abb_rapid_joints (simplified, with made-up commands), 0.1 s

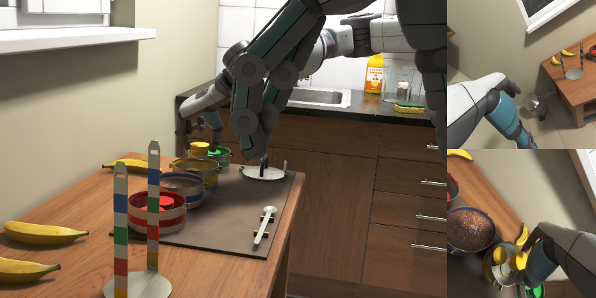R joints 111 63 -92 113 40 -78 58, 737 -376 114, -4 -34 -94, 99 -11 0, 27, tips 22 26 153, 22 91 154, 9 56 79. L joints 109 106 -60 130 88 -69 28, 502 498 364, 0 0 -100, -100 0 0, 119, tips 22 14 152, 30 -130 154, 6 -130 154. Torso joints 392. Base. Camera 564 862 447, 9 -96 -26, -99 -10 5
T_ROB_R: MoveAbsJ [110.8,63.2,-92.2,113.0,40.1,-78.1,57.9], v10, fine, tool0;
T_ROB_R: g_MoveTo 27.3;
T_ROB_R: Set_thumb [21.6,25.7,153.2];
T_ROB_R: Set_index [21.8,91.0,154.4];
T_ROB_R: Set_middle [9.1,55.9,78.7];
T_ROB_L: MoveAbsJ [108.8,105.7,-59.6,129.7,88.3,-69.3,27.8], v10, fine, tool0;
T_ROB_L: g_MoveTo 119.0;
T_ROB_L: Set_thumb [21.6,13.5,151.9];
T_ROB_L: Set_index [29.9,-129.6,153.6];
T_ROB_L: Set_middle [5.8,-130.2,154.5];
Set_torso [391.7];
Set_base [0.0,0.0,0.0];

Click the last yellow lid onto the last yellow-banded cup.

T_ROB_R: MoveAbsJ [110.4,64.6,-92.0,111.8,40.0,-76.0,56.3], v200, fine, tool0;
T_ROB_R: g_MoveTo 12.1;
T_ROB_R: Set_thumb [23.2,41.9,150.3];
T_ROB_R: Set_index [23.7,74.5,151.5];
T_ROB_R: Set_middle [9.0,55.9,78.6];
T_ROB_L: MoveAbsJ [108.8,105.7,-59.6,129.6,88.3,-69.4,27.7], v10, fine, tool0;
